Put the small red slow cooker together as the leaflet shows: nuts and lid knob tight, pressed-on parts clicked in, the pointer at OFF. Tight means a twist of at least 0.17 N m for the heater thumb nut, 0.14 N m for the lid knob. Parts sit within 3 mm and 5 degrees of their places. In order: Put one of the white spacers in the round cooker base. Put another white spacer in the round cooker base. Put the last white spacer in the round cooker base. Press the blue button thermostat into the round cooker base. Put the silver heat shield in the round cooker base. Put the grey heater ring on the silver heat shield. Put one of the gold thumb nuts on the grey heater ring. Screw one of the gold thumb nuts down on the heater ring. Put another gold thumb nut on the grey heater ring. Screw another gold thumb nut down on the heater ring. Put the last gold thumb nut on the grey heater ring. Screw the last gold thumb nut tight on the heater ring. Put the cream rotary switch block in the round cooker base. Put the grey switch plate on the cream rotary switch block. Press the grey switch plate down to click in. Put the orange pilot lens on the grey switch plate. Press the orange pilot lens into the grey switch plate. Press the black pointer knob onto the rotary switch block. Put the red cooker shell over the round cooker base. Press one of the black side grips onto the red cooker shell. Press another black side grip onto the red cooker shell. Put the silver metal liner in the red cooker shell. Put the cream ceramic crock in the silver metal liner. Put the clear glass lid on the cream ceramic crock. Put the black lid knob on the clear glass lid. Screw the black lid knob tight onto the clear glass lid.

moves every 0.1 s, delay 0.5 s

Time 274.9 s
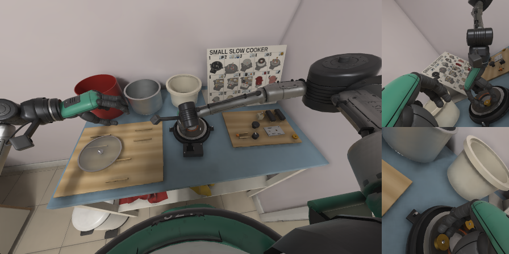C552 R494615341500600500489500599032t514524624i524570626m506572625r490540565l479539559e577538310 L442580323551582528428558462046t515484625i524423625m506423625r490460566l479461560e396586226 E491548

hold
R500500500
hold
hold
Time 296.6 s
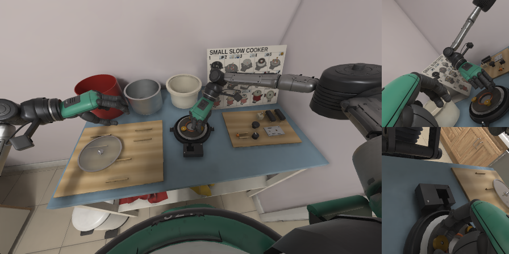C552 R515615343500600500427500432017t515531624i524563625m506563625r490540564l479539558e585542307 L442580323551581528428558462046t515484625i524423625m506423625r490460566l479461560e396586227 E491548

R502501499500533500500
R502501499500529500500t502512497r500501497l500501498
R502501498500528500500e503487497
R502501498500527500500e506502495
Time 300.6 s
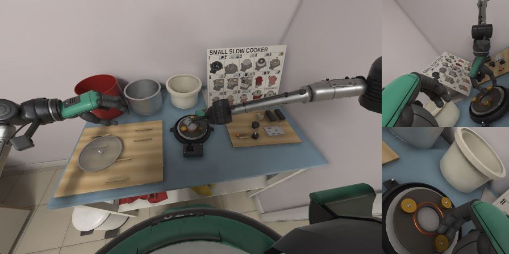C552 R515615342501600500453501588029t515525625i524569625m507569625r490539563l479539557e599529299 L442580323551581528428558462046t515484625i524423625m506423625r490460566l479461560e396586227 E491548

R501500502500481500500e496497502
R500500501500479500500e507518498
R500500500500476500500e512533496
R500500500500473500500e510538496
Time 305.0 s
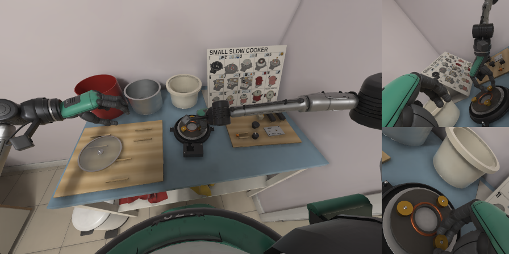C552 R515615342499600500501500600017t516532624i524564625m507563625r490542556l478542551e595541301 L442580323551582528428558462046t515484625i524423625m506423625r490460566l479461560e396586227 E491548

R500500501499553499500e461494511
R500499500500535499500e475490507
R500499500500514500500
R501499500
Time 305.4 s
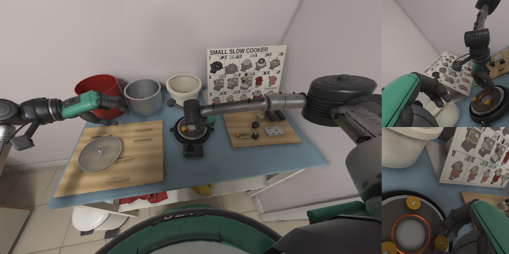C552 R515615342499600501573500568017t515531625i524563625m507562625r490542556l478542551e578549308 L442580323551582528428558461046t515484625i524423625m506423625r490460566l479461560e396586227 E491548

hold
Rt502514496i499494499m500495498
R499499501t500506498i500498499m500498499
R498498501500499500500t500499500i500501500m500501500e497494502
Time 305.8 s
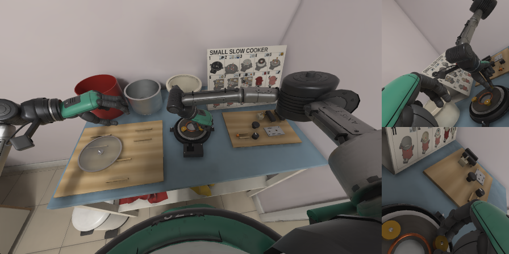C552 R515615342500600501597500523017t515531625i524563625m507562625r490542556l478542551e567547311 L442580323551582528428558462046t515484625i524423625m506423625r490460566l479461560e396586226 E491548

R498498501500498500500m500501500e497489503
R499499501500494500500t500498500i500501500m500501500e499489502
R499499500500477500500t500498500i500502500m500501500
R500500500500457500500t500495500i500505500m500504499r500500501l500500501e523483498
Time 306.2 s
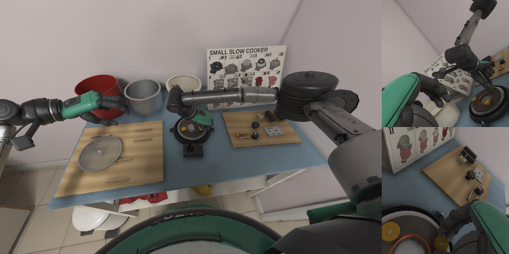C552 R514615342500600501597500523017t514531625i524563626m507563626r490542556l478542551e567548311 L442580323551582528428558461046t515484625i524423625m506423625r490460566l479461560e396586226 E491548

R501500499500447500500t501496500i500504500m500504499r500500503l500498503
R502500498500445500500i500502500r500499503l501497504
R502500499500445500500m500501500r500498507l500499504
R502500500500444500500l500500503
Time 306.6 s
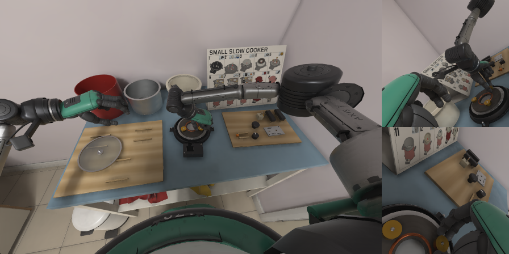C552 R514615342500600501593500538022t514528625i524565625m507566626r490542556l478542551e568543312 L442580323551582528428558462046t515484625i524423625m506423625r490460566l479461560e396586226 E491548

R502500500499444500500m500499500r500500504l500500503
R502500499499445500500r500500502e539486477
R501500500500447501500r500500502
R501500499499449501500l501500501e518481486
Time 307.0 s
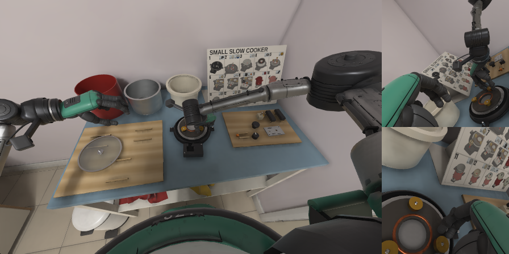C552 R514615342500600501537499593030t515525625i524569625m507570625r490541560l478540555e583536308 L442580323551581528428558462046t515484625i524423625m506423625r490460566l479461560e396586227 E491548

R502500501499459501500
R501499502500471502500
R500499501499479501500l500499501
R501499501499481500500
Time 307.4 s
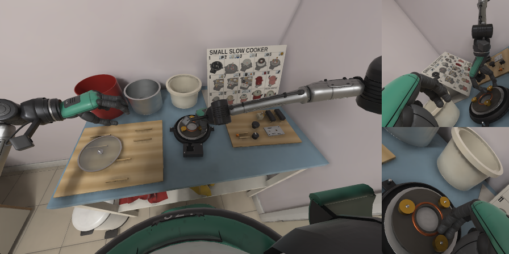C552 R515615342501600500457500590029t515525625i524569625m507569625r490540565l478540558e599530299 L442580323551581528428558462046t515484625i524423625m506423625r490460566l479461560e396586227 E491548

R501499502500481500500e491489504
R500500502500480500500
R499500501500477500500e512529496
R500500500500473501500e512540496
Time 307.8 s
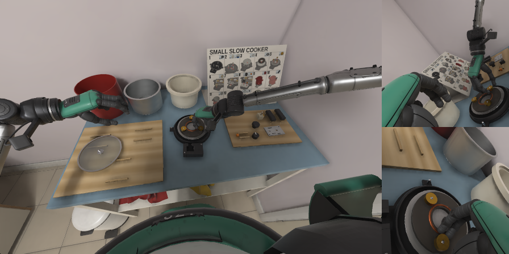C552 R515615342500600500419500559029t515525625i524569626m507569625r490540566l479539559e599522298 L442580323551582528428558462046t515484625i524423625m506423625r490460566l479461560e396586226 E491548

R501499500499471501500e507537497
R500500500500469500500e497534502
R499499501500459500500
R499500501500449500500
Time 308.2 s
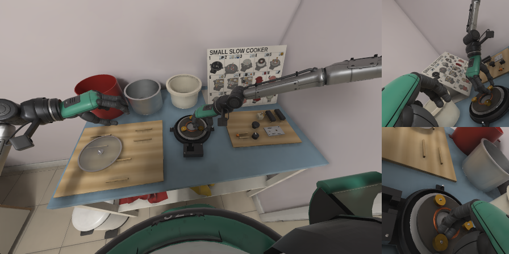C552 R515615343501600501405500532029t515525625i524569626m507569625r490540566l479539560e599525299 L442580323551582528428558462046t515484625i524423625m506423625r490460566l479461560e396586227 E491548

R499500500499445501500
R499500501499450500500
R499499501500469500500e472501513
R499499500
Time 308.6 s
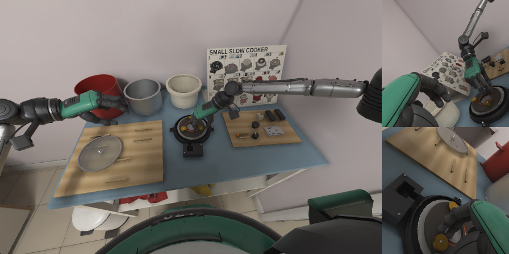C552 R515615343501600500402501482029t515525625i524569626m507569625r490540566l479539560e597539300 L442580323551582528428558462046t515484625i524423625m506423625r490460566l479461560e396586227 E491548

hold
hold
Rt500504500i500496500m500497500
R500500500t500506500i500494500m500495500
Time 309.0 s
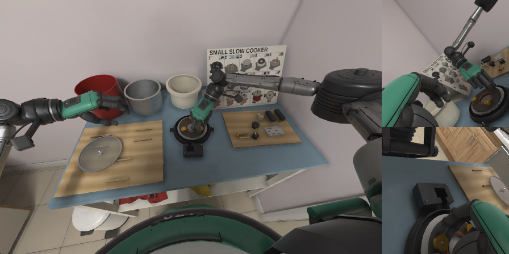C552 R515615343499600500434499425029t515525625i524569626m507569625r490540566l479539560e583543307 L442580323551582528428558461046t515484625i524423625m506423625r490460566l479461560e396586226 E491548

R500500499500501499500i500494500m500495500
Rt500505500m500495500
R501500500500502500500t500501500i500498500m500499500
Rt501507498i499496499m500498499r500500499l500501499
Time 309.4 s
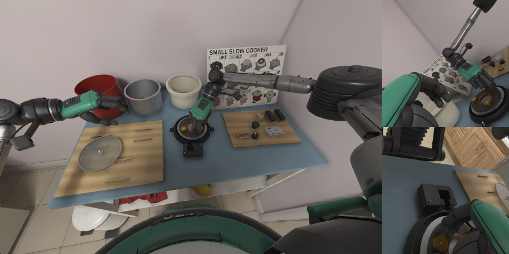C552 R514615343500600500435500424028t515525625i524568626m507568625r490540566l479539560e582543308 L442580323551582528428558462046t515484625i524423625m506423625r490460566l479461560e396586227 E491548

R501500500500505500500t501512496i499493498m499495498r500500497l501500497
R501500500500511500500t502515495i499491497m499493497l501500497
R501501500501527500500m500493497r500500497l501501497
R501501499501544500500t502515496i498491497m500491497r500500497l501501497e536493482
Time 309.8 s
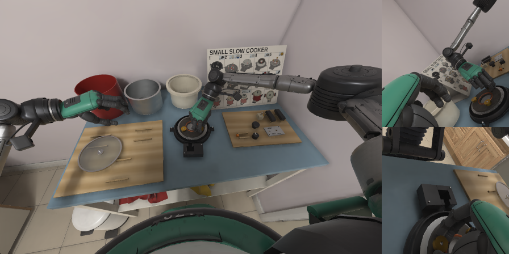C552 R515615343500600500433500425020t515529625i524564626m507564626r490540566l479539560e583542308 L442580323551582528428558462046t515484625i524423625m506423625r490460566l479461560e396586227 E491548

R502500499500553500500m500492497r500500497
R502501499500553500500r500500497l500500498e532481480
R502501499501545500500t503514496r500500497l500500498
R502501499501535500500
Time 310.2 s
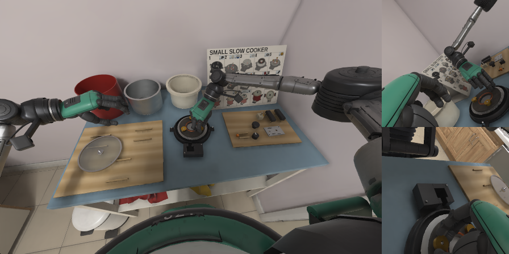C552 R515615343501600500419501441016t515532624i525563626m506564625r490540563l479539556e589542305 L442580323551582528428558461046t515484625i524423625m506423625r490460566l479461560e396586226 E491548

R502501499500530500500i498490497r500501498l500501498e505482496
R502501499500529500500e505488496
R501502499500529500500e506504495
R501501499500529500500r499501499l500501499e508516493
